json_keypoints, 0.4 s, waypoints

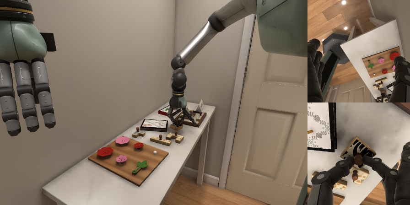R 380 -420 68, 0 -1 -100, -93 -36 1, 11, tips 0 -16 145, 23 85 143, 0 13 146, -23 89 140. L 540 210 352, 0 -1 -100, 77 -64 0, 126, tips 0 76 145, 23 -74 147, 0 -74 147, -23 -74 147. Base. Camera 230 418 462, 31 -90 -32, -95 -32 0
{"right": {"points": [380.7, -418.7, 188.3, 394.7, -414.3, 68.3, 366.0, -425.5, 68.5], "thumb": [0.0, -15.7, 144.7], "index": [23.0, 84.9, 142.6], "middle": [0.0, 12.8, 146.3], "ring": [-23.0, 89.1, 139.7]}, "left": {"points": [540.0, 210.6, 471.7, 595.8, 162.7, 351.9, 483.6, 256.4, 351.4], "thumb": [0.0, 75.7, 144.9], "index": [23.0, -74.1, 146.5], "middle": [0.0, -74.1, 146.5], "ring": [-23.0, -74.1, 146.5]}, "base": [0.0, 0.0, 0.000]}

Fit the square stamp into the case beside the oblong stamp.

{"right": {"points": [380.2, -456.7, 246.7, 388.4, -454.5, 126.6, 370.5, -463.4, 126.8], "thumb": [0.0, -10.1, 142.7], "index": [23.0, 89.7, 139.0], "middle": [0.0, 4.7, 143.2], "ring": [-23.0, 88.9, 139.9]}, "left": {"points": [539.4, 210.9, 471.9, 595.2, 163.1, 352.2, 483.0, 256.7, 351.6]}, "base": [-0.1, -0.1, 0.000]}
